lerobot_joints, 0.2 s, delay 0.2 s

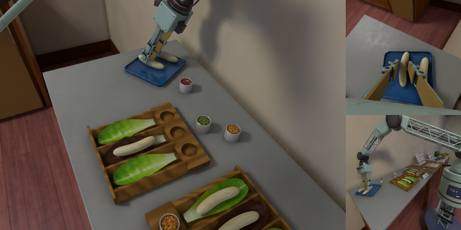R joints 59 65 68 27 63 81, 613 -719 50, 24 37 -90, 43 -87 -24, 36. Torso joints 232. Base. Camera -254 -346 689, 60 -34 -73, -46 -89 4
{"j1.pos": 59.3, "j2.pos": 64.6, "j3.pos": 68.0, "j4.pos": 26.8, "j5.pos": 62.6, "j6.pos": 81.3, "grip.pos": 21, "t1.pos": 231.8, "forward.pos": 0.0, "left.pos": 0.0, "turn_left.pos": 0.0}

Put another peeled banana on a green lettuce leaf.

{"j1.pos": 59.4, "j2.pos": 64.7, "j3.pos": 68.3, "j4.pos": 27.1, "j5.pos": 61.9, "j6.pos": 80.9, "grip.pos": 21, "t1.pos": 231.8, "forward.pos": -0.1, "left.pos": 0.1, "turn_left.pos": 0.0}
